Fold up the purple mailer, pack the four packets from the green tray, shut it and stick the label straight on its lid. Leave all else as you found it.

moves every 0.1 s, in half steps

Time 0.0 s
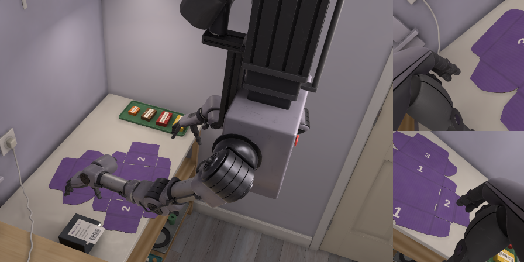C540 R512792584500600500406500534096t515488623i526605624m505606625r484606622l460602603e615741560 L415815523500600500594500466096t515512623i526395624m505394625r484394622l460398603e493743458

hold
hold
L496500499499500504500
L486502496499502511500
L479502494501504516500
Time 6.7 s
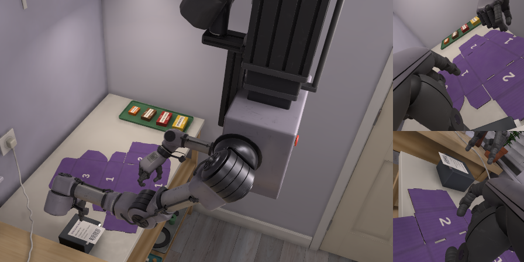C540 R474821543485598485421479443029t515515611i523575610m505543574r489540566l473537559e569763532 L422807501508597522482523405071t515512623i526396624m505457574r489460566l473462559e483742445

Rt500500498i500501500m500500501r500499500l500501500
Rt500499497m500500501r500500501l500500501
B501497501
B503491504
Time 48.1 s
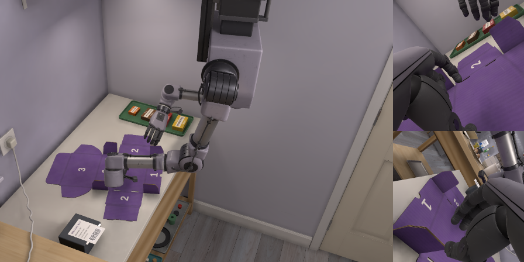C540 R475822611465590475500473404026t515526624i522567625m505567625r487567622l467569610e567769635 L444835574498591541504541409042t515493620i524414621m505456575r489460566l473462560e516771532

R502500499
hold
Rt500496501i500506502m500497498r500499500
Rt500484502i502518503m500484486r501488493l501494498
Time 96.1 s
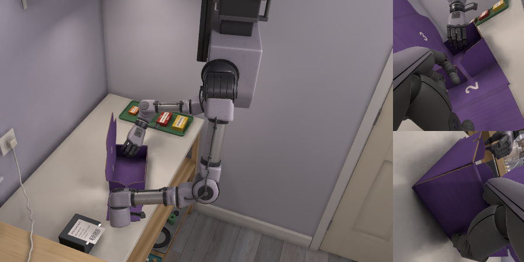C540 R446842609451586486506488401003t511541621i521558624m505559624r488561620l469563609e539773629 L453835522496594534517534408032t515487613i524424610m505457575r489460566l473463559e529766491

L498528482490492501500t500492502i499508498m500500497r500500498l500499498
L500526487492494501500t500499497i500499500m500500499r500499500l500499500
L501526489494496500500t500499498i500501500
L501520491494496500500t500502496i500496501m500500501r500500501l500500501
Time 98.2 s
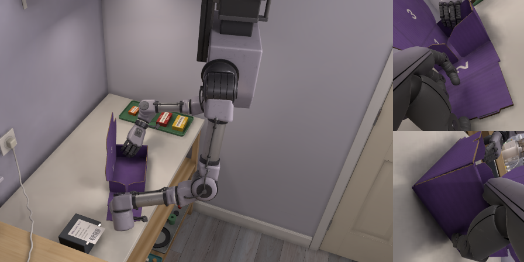C540 R446842609451586486506488401003t511541621i521558624m505559624r488561620l469563609e539773629 L452845521494596526523527406030t514486610i524424610m505457574r489460566l473462559e528768496

L501474508t501497499
L502470512t501496498
L501470516t501495498
L501470523t502494497
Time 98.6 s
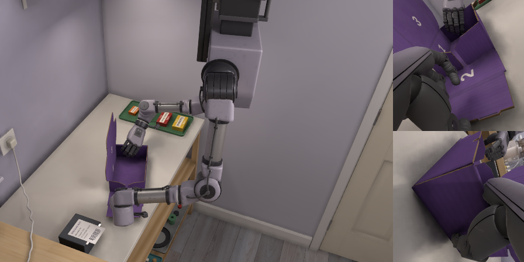C540 R446842609451586486506488401003t511541621i521558624m505559624r488561620l469563609e539773629 L452839522494596526523527406031t514487610i524424610m505457574r489460566l473462559e531768494

L501472527t502493497
L500474532
L502480531t502493498
L503498508t502494499
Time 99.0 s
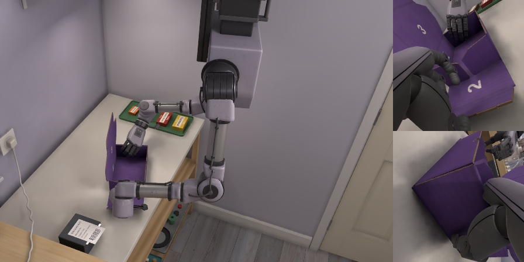C540 R446842609451586486506488401003t511540621i521557624m505559624r488561620l469563609e539773629 L452833525494597525523526406027t515483608i524424610m505457574r489460566l473462559e534768495

L504516480
L503530465
L503534465
L502538470t499502501
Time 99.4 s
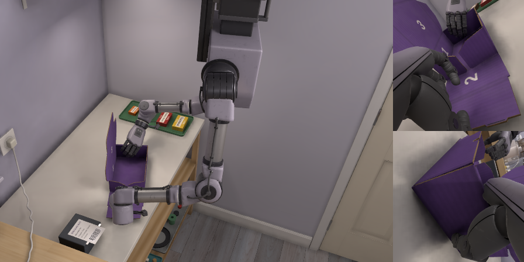C540 R446842609451586486506488401003t511540621i521558624m505559624r488561620l469563609e539773629 L452838521494596527523528407023t517479607i524424610m505457574r489460566l473462559e531767492

L505540477t499504501
L502536489
L503528501
L502514518503500501500
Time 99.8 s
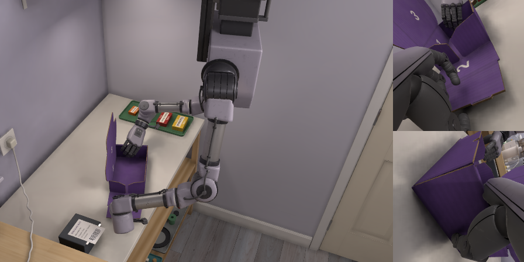C540 R446842609451586486506488401003t511540621i521558624m505559624r488561620l469563609e539773629 L452845519494596527523528407027t516483608i524424610m505457574r489460566l473462559e527767494

L501498529504500501500
L501478529507500502500
L501464529511500502500
L500452525516500503500
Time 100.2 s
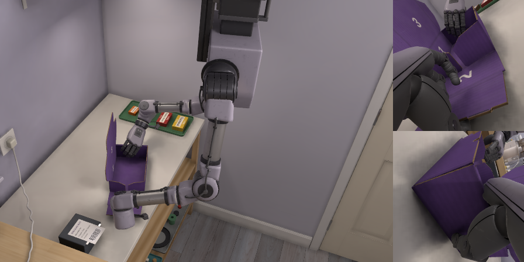C540 R446842609451586486506488401003t511540621i521558624m505559624r488561620l469563609e539773629 L452841525492594533522533408027t516483608i524424610m505457574r489460566l473462559e529768496

L501446527518500504500
L501440534519500506500
L501438542521500506500
L501438552523500505500
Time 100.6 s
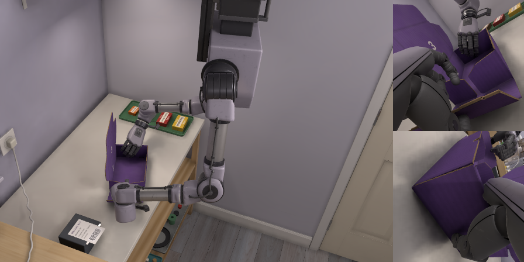C540 R446842609451586486506488401003t511540621i521558624m505559624r488561620l469563609e539773629 L452829533489589545521546414028t515484608i524424610m505457574r489460566l473462559e534767494

L500440563523500505500
L501454571518500504500
L498466577516500503500
L500478580513500502500
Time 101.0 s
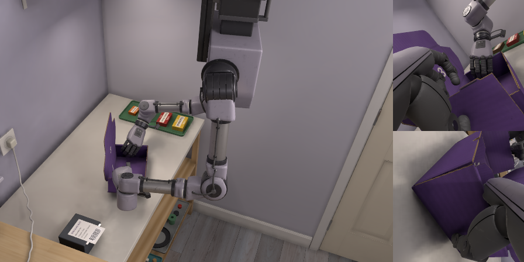C540 R446842609451586486506488401003t511540621i521557624m505559624r488561620l469563609e539773629 L451818547486582556519557420030t515485608i524424610m505455576r489460566l473462559e537769499

L499488572511500501500
L501498515497500499500t500498501
L502508451484500495500t500499501
L505516414475500494500
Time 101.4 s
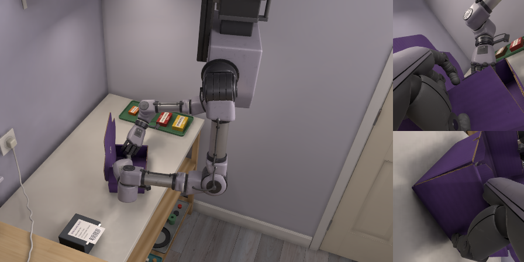C540 R446842609451586486506488401003t511540621i521558624m505559624r488561620l469563609e539773629 L451817552487583555520556420027t516482609i524424610m505457574r489460566l473462559e537770503

L504522412475500494500t500501500
L504526417477500495500
L505526420482500496500
L507512432486502496500
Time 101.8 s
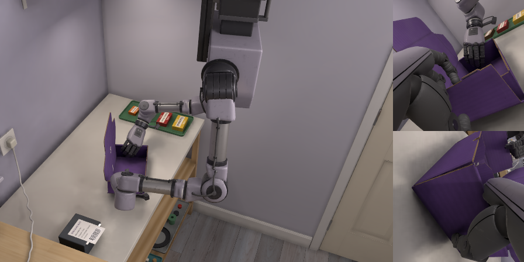C540 R446842609451586486506488401003t511540621i521558624m505559624r488561620l469563609e539773629 L452821535490591541521542412027t515483609i524424610m505457574r489460566l473462559e536767493

L509494446491506497500
L511462484495512497500
L516434516497518499500
L518420534498520501500
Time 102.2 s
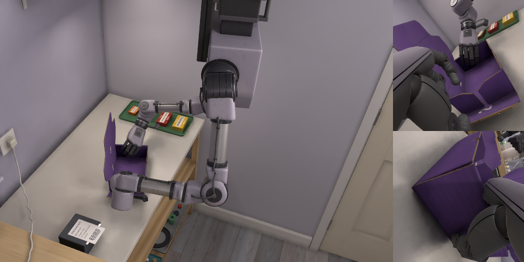C540 R446842609451586486506488401003t511540621i521558624m505559624r488561620l469563609e539773629 L454814530494592538515538409027t515483609i524424610m505457574r489460566l473462559e536764487

L518424534500520500500
L511454520500512500500
hold
L502500499
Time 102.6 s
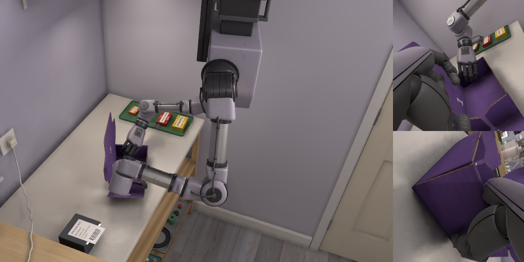C540 R446842609451586486506488401003t511540621i521558624m505559624r488561620l469563609e539773629 L456804535497593537506538408027t515483609i524424610m505457574r489460566l473462559e536765487

hold
L501500497
Lt500501503i500496505m500500504r500500501
Lt500508511i501487513m500497520r500502513l501502506
Lt500519515i502477515m500476542r500489539l500500527
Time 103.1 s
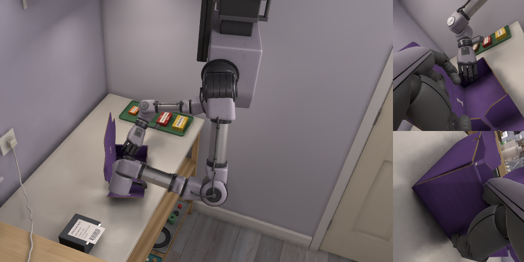C540 R446842609451586486506488401003t511540621i521558624m505559624r488561620l469563609e539773629 L456804536497593538506538408030t515484611i524422613m505457577r489460567l473462559e536765487

Lt500526510i502479509m500445544r497453553l496475546
Li501485501m500448528r495436540l489445540
Lm500463509r496453516l488442517
Lt500504499m500483500r498476500
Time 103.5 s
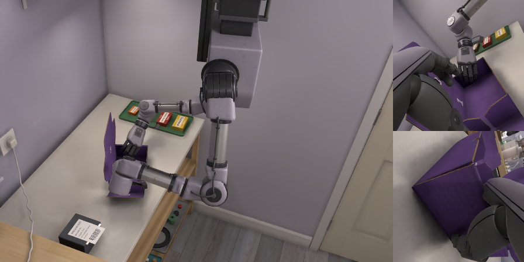C540 R446842609451586486506488401003t511540621i521558624m505559624r488561620l469563609e539773629 L456804536497593538506538408096t515511623i526395625m505402626r485404623l464416610e536765487

Lr499489498l497485495
Lt500501500l498492496
hold
Lr500499500
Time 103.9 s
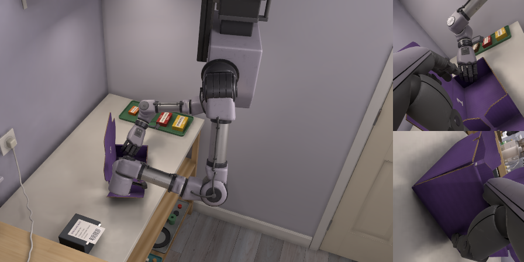C540 R446842609451586486506488401003t511540621i521558624m505559624r488561620l469563609e539773629 L456804536497593538506538408096t515513623i526395624m505394625r484394621l461401605e536765487

hold
L502502493501498497500t500498500i499505501m500503500r500503500l501503501
L500508475508490491500t500495501i499509501m500507500r501506500l501505503
L497514454512482485500t500492501i499511500m500510500r501509500l502507503
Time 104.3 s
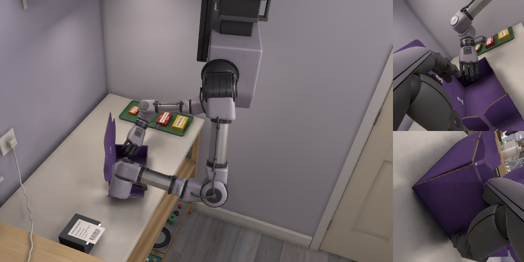C540 R446842609451586486506488401003t511540621i521558624m505559624r488561620l469563609e539773629 L456805533499591541512541409093t515509624i525402626m505399625r484398622l462406607e536764485

L496522438514478485500t500490501i499510500m500510500r501510500l502507502
L496528438513480487500t500489500i499510500m500510500r501511500l502508502
L496534438512484492500t500489500i499510500m500511500r501511500l502509501
L496536444509490495500t500489500i499511500m500511500r501511500l502509500
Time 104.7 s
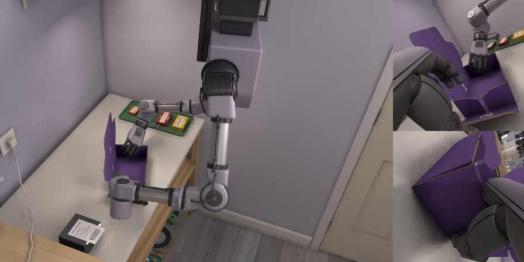C540 R446842609451586486506488401003t511540621i521558624m505559624r488561620l469563609e539773629 L455811521501587549527547416066t515495624i524415625m505413625r486412622l464417610e535758475

L497542448506496498500t500489500i499511500m500511500r501510500l502510500
L499546452503500501500t500489500i499511500m500511500r501510500l502510500
L499552460500506506500t500489500i499511500m500511500r501511500l502510500
L501554470499510509500t500490500i499510500m500511500r501511500l501504500
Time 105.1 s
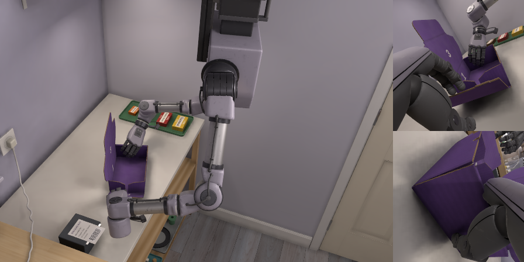C540 R446842609451586486506488401003t511540621i521558624m505559624r488561620l469563609e539773629 L454819513500586551526549417042t515484624i523427625m505425625r487423622l467429610e530758476

L501552483496514512500t500490500i500505500m500509500r501511500l501504500
L502548493494518513500t500492500i500504500m500504500r500505500l501503500
L503544503494520513500t500497500m500503500r500503500
L504536507493518511500t500501500i500501500m500500501r500501500
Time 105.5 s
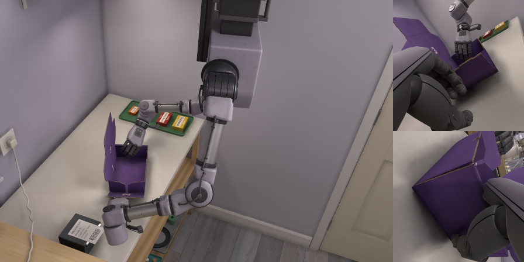C540 R446842609451586486506488401003t511540621i521558624m505559624r488561620l469563609e539773629 L454830512498587549509549413025t515474624i522434625m505433625r487433622l468433610e523761482

L503520503t500494499i500504499m500503500
L502506499497504503500t500499500i500501500m500501500
Lt500496499i500502499m500502499
Lt500501500i500498500m500499500
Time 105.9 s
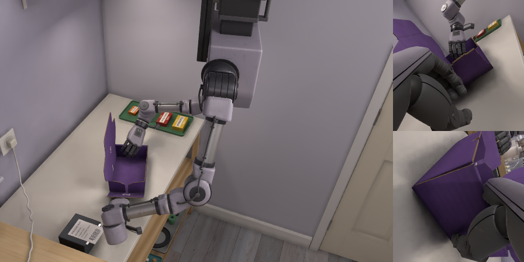C540 R446842609451586486506488401003t511540621i521558624m505559624r488561620l469563609e539773629 L454832513497588547505548412020t515471624i522436625m505435625r487434622l468433610e521762484

L503504501m500499500
L501518521502500499500i500498501
L499530542
L500536555504500499500
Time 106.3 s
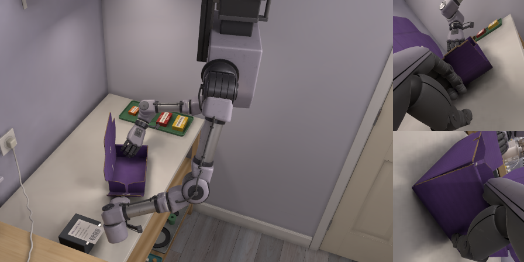C540 R446842609451586486506488401003t511540621i521558624m505559624r488561620l469563609e539773629 L454836519497587549505549413023t515472624i522434625m505434625r487434622l468433610e520764488

L500532557504500501500t500503500i500497500m500497500r500497500l499497500
L501520552506500500500t500507500i501494500m500493500r499494500l499494500
L501504542506500500500t500502500i500498500m500496500r500498500l500498500
L501484527511500501500t500504500i500497500m500495500r500497500l499497500
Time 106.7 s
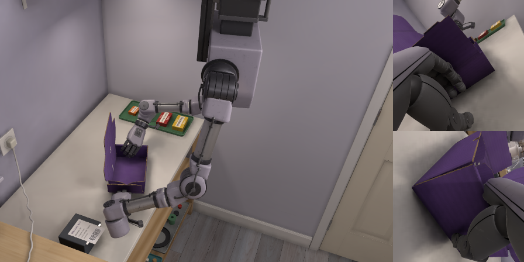C540 R446842609451586486506488401003t511540621i521558624m505559624r488561620l469563609e539773629 L454839530497585553505553415031t515476624i523430626m505429625r487430622l467429610e518767496

L501468516515500501500t500505500i501495500m500493500r500495500l499495500
L502460512515500501500t500509501i501491500m500488500r499491500l498491500
L502460512515500501500t500511501i501489500m500485500r499490500l498491500
L501462516515500501500t500508500i501493500m500487499l499493500
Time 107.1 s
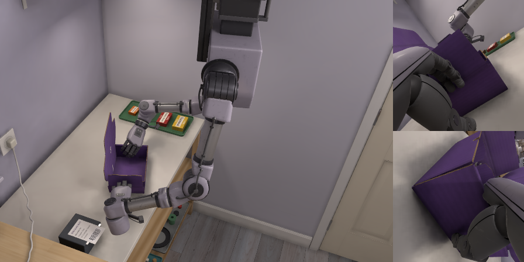C540 R446842609451586486506488401003t511540621i521558624m505559624r488561620l469563609e539773629 L454831534497578562505562422053t515486625i523420626m505416625r486420622l465420610e520767495

L501464521513500500500
L501466527511500501500m500496500
L501470529511500501500
L500476532511500501500m500500501
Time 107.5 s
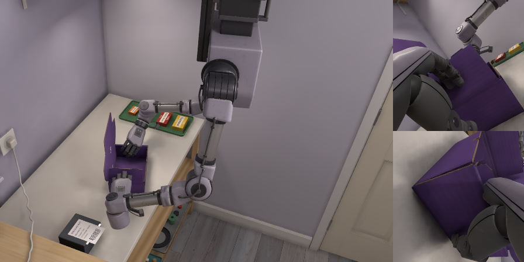C540 R446842609451586486506488401003t511540621i521558624m505559624r488561620l469563609e539773629 L453824540496573568504568427058t515489624i524418626m505412625r486418622l464417610e523767495

L501482534508498499500m500502501
L500488538m500503501
L501496542503500501500m500502500
L501506540m500502500
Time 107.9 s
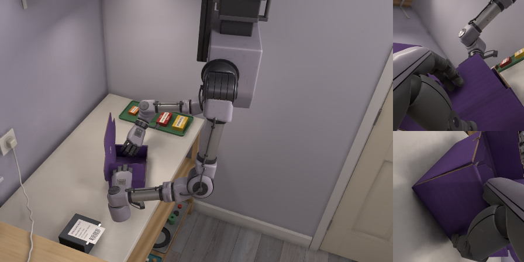C540 R446842609451586486506488401003t511540621i521558624m505559624r488561620l469563609e539773629 L453822548496571571504571429056t515489624i524419625m505415625r486418622l464417610e524769499

L499514536i500499500
L496520531497500499500i500498500m500502500
L496522525491500499500t500498500i500499500r500501500l500501500
L497522522478500499500t500497500i500501500
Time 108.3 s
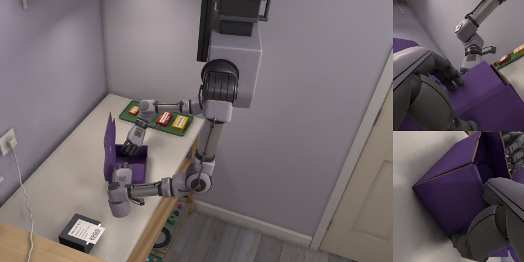C540 R446842609451586486506488401003t511540621i521558624m505559624r488561620l469563609e539773629 L452826555496573568504568427055t515488624i524418625m505417625r486418622l465418610e523770505

L498524518468500498500t500492500i500505500m500501500r500502500l501503500
L499524515462500500500t501488499i499508499m500502500r500505500l501505500
L498526511461498503500t500493500i500504500m500501500
L495530510463496510500
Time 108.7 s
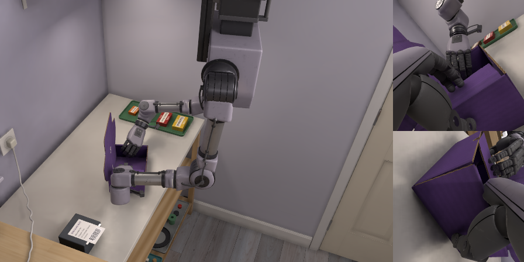C540 R446842609451586486506488401003t511540621i521558624m505559624r488561620l469563609e539773629 L451831556495588547504547412050t515485624i523422625m505419625r487423622l466423610e527772513

L490530508468498517500i500503500
L488530502473498520500i500502500r500501500
L488528496477496520500
L491526492477496520500t500493499i500504500m500503500r500502500l500502500
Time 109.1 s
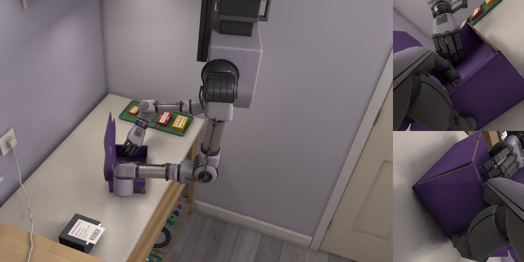C540 R446842609451586486506488401003t511540621i521558624m505559624r488561620l469563609e539773629 L448837556481594529501530405048t515483624i523422625m505419625r487424622l466423610e530773521

L492522490479496518500i500505500r500503500l501503500
L497516491484496510500i500506500m500503500r500503500l501504500
L501510491489498506500t500496500i500506499m500503500r500503500
L502506493491498503500t500495500m500503500r500503500l501503500
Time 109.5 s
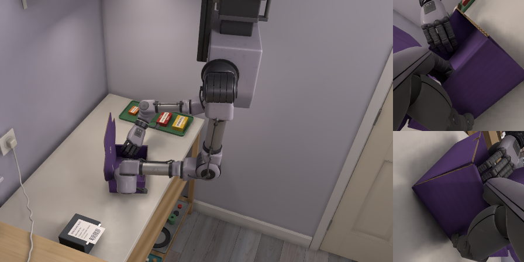C540 R446842609451586486506488401003t511540621i521558624m505559624r488561620l469563609e539773629 L447839555474595520501521402038t515478624i523426625m505423625r487428622l467427610e532773525

L502506493489498504500t500494499i500506499m500503499r500503500
L501506491489498504500t500493499i499506500m500503500r500503500l501503500
L501504491491498503500t500493499i499507500m500504500
L502504493491496503500t501493499i499507499r500502500l501502500
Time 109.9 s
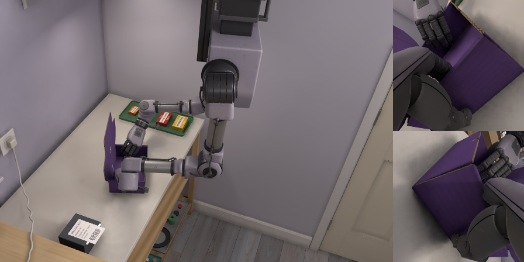C540 R446842609451586486506488401003t511540621i521558624m505559624r488561620l469563609e539773629 L447840554472595512502514401027t515471623i523430625m505427625r487431622l467430610e534773528

L502504493489496504500t501493499i499509499m500504500r500503500l501503500
L504504492489496504500t501492498i499509498m500504499r500504500l501503500
L504504492492498503500t500491498i499510498m500504499l501503500
L503504491504502505500t500490497i499512497m500504499r500503499l501503500
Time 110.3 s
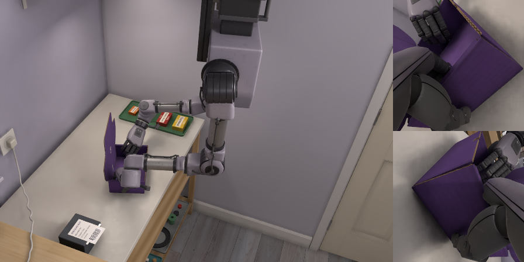C540 R446842609451586486506488401003t511541621i521558624m505559624r488561620l469563609e539773629 L447840553469595507504509400022t515469623i522431625m505431624r487433622l468434610e536773531

L502504489513506506500t501489497i499513497r500504499
L502504489518508509500t501488497i499513497m500504500
L502502489520508508500t501487496i499514496
L502502489522508508500t501486496i499515496m500505499l500501500
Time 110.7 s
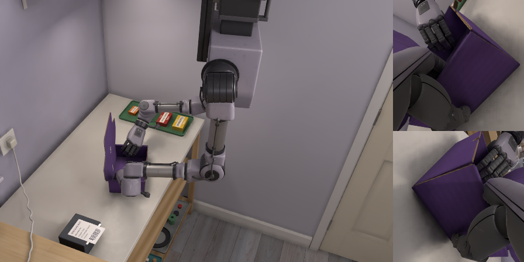C540 R446842609451586486506488401003t511540621i521558624m505559624r488561620l469563609e539773629 L447840553464591521498522402020t515467623i522431625m505432625r487434622l468435610e536773524

L503502491516506505500t502485495i499517495m500506498r500504499l500502500
L503502495497500499500t502484495l500503499
L501502497480494492500t502483495i499518495m500506498r500505498
L502502499471488489500
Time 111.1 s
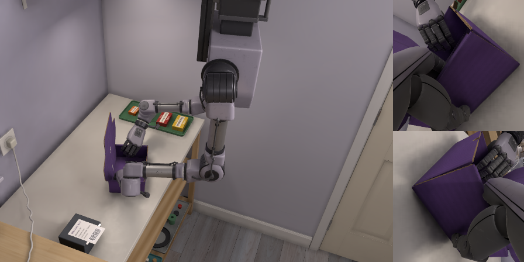C540 R446842609451586486506488401003t511541621i521558624m505559624r488561620l469563609e539773629 L447840553465592519498520402018t515467623i522433625m505433625r488435622l469437609e536773523

L501504497473490490500t502480493i499518494m500506498r500504499l500501500
L502504493491496497500t502478492i498519494m500507498r500503499
L502504489509502503500t503476491r500502500
L504504486517506507500t503475490i498519494l500501500
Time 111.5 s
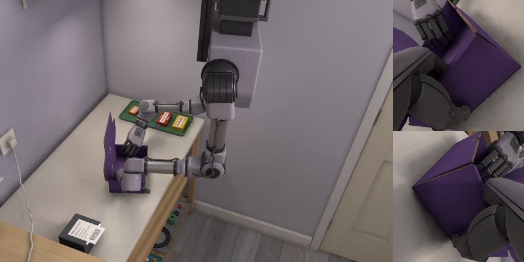C540 R446842609451586486506488401003t511540621i521558624m505559624r488561620l469563609e539773629 L447840553466593514502515401016t515466623i522435625m505435624r488435621l469437609e537773527

L502504489519508506500
L503502491522508508500t503475489i498520493m500507498r500504499l500503500
L504502492521508506500
L503500495512504504500t503475488i499518493m500506498r500504499l500504499
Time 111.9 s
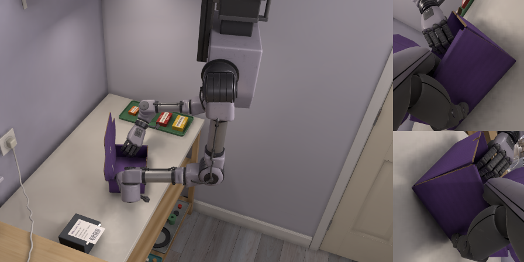C540 R446842609451586486506488401003t511540621i521558624m505559624r488561620l469563609e539773629 L447841552463589527495528404006t515462622i521442624m505440623r488438621l469437610e535773519

Lt504475489i499515494l500506499
Li499513495l500506499
Lm500503500l500505499
L501498502500500500500t504474488i499514495r500502500l500506499
L501498502490496501500t504473487i499515494l500506499
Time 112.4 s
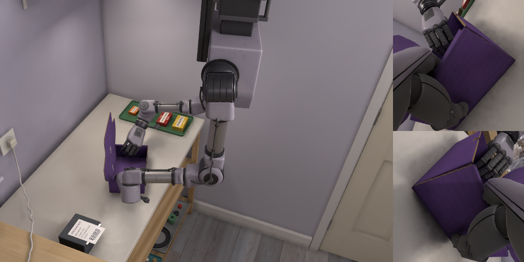C540 R446842609451586486506488401003t511540621i521558624m505559624r488561620l469563609e539773629 L447841552463589527495527404004t515461622i521443624m505441623r488439621l469437610e535773518

L503498503480490503500m500503499r500503499l500506499
L503500503474488504500t504473486l500506499
L503500501477488506500t505471486i499517493m500506498r500503499l500506499
L502498499491494510500l500505499
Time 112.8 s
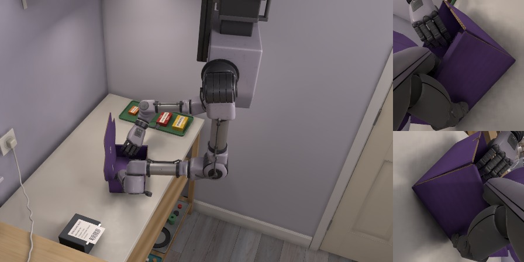C540 R446842609451586486506488401003t511541621i521558624m505559624r488561620l469563609e539773629 L447841552460591510501512401004t515461622i521443624m505441624r488440620l469439609e540773527

L503498497505502515500t505470485i499517493l499505499
L504498492515508518500l499505499
L504498492517510520500l499505499
L502498493517508520500l499506499
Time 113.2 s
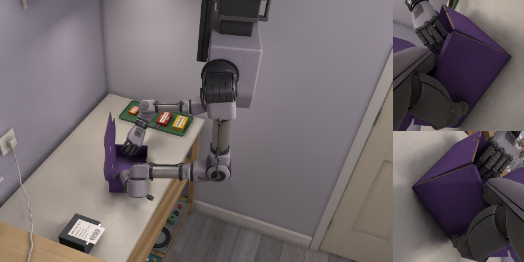C540 R446842609451586486506488401003t511540621i521558624m505559624r488561620l469563609e539773629 L447840552451585518495518402003t515461622i521443624m505441624r488440621l469439610e542773522

L503498495516508518500r500503499l499506498
L503498495l499507498
Ll499507498
Ll499506499
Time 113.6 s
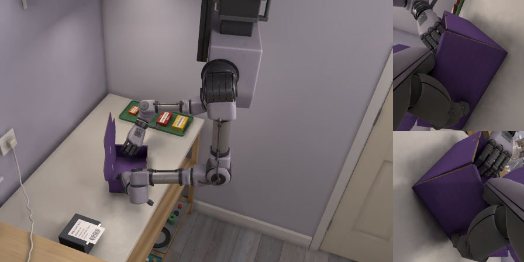C540 R446842609451586486506487401003t511541621i521558624m505559624r488561620l469563609e539773629 L447840552446581524491523403004t516462623i521443624m505442624r488440621l469438610e542773518

Ll499506499
Ll499506498
L501502497506502504500l499507498
L501508497l499506498
L503512497i499516493l498505499
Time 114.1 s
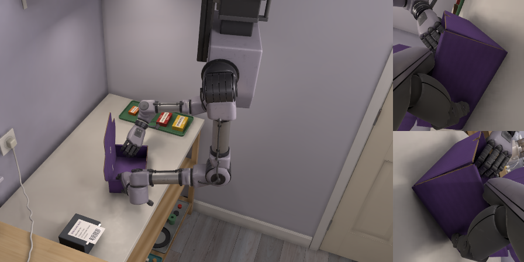C540 R446842609451586486506488401003t511540621i521558624m505559624r488561620l469563609e539773629 L447841552446580525491524403004t516462623i521443624m505442624r488440621l469438609e541773518

L503516497t503470485l498505499
L503522497l498505499
L503526497t505468483i499518492m500507497l500502500
L503530497
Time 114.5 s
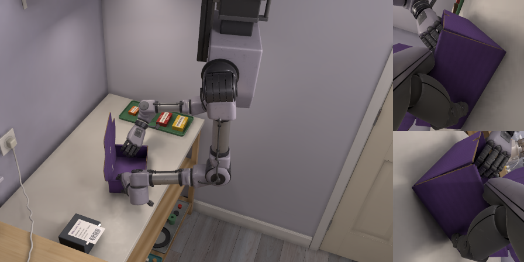C540 R446842609451586486506488401003t511540621i521558624m505559624r488561620l469563609e539773629 L447841551446580524492524403003t514461622i521443624m505442624r488440621l469437609e541772518

hold
L504530499
hold
L504532499
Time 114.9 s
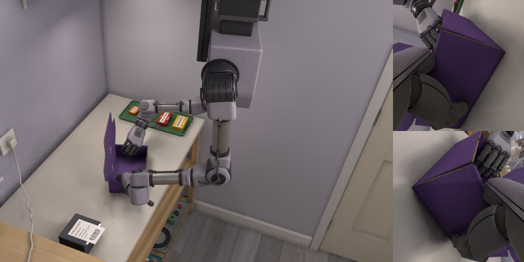C540 R446842609451586486506488401003t511540621i521558624m505559624r488561620l469563609e539773629 L447841551445580524492524403003t514461622i521443624m505442624r488440621l468436610e542773518

hold
hold
R509522495t507526488i499483493l500498500 L504528499503504501500
R509520495t504513495i499492497m500496499r500499500l500499500 L504524501495502497500
